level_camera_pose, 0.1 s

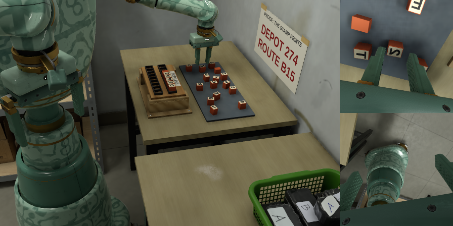R -206 406 517, 0 100 0, -66 0 -75, 110. L 147 709 1332, -1 100 -1, -95 -1 -32, 34. Base. Camera 760, 1 59 81, 100 -2 0
R449601379500600500434500425110 L537677583499600499405499468034 B500500500

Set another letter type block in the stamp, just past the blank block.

L537678583499600500405499468034
